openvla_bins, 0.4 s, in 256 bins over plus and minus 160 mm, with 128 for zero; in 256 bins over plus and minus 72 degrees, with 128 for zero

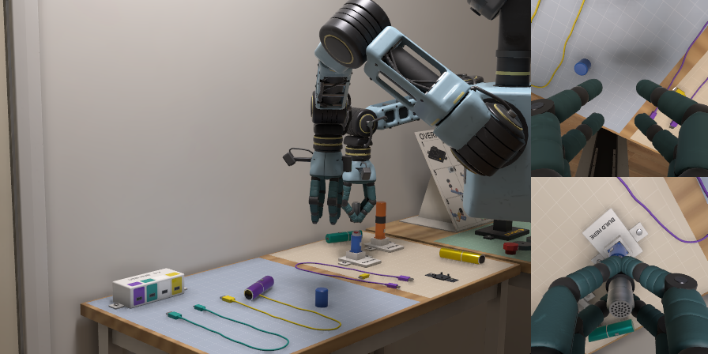R 215 90 1949, -1 99 17, -99 1 -14, 0, tips 19 -4 131, 19 7 131, -19 6 130, -19 -5 130. L 124 77 1684, -1 98 18, 22 -17 96, 29, tips 19 22 131, 19 -23 131, -19 -23 131, -19 23 131. Base. Camera 536, 1 -98 -17

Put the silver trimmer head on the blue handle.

129 132 128 128 124 127 0 128 128 128 128 128 128 128 128 128 128 128 128 128 128 128 128 128 128 68 128 128 128 128 128 128 128 128 128 128 128 128 128 128 128
